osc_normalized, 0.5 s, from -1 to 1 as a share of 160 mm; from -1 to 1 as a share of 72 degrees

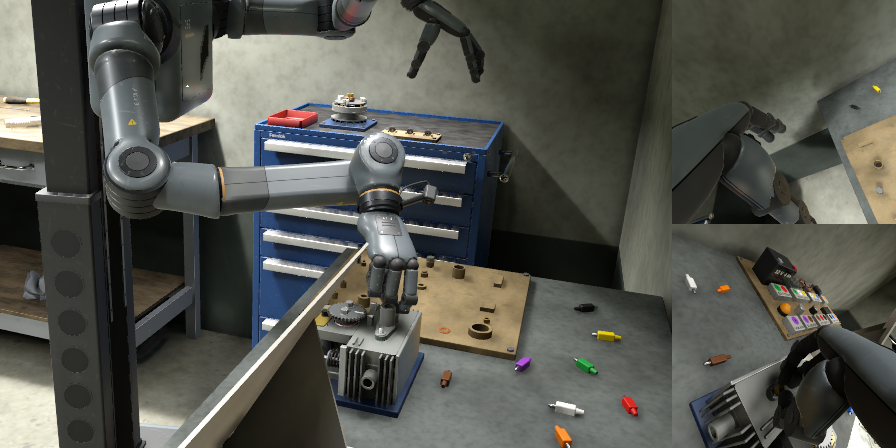R 533 -479 85, -6 -12 -99, 29 -95 10, 0, tips 16 34 107, 25 54 108, 6 45 63, -14 43 57. L 606 -11 363, 0 0 -100, -100 0 0, 96, tips 17 13 122, 29 -106 123, 6 -107 125, -18 -107 121. Base. Camera 524 -1417 522, -7 95 -32, 99 9 4

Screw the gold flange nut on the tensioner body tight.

[0.001, -0.001, 0.009, -0.002, -0.004, 0.055, 0.92, -0.021, -0.083, 0.026, 0.005, 0.060, 0.030, 0.000, 0.000, 0.000, -0.001, -0.007, 0.008, 0.000, 0.000, 0.000, 0.000, 0.000, 0.000, -1.00, 0.000, 0.000, 0.000, 0.000, 0.000, 0.000, 0.000, 0.000, 0.000, 0.000, 0.000, 0.000, 0.000, 0.000, 0.000]
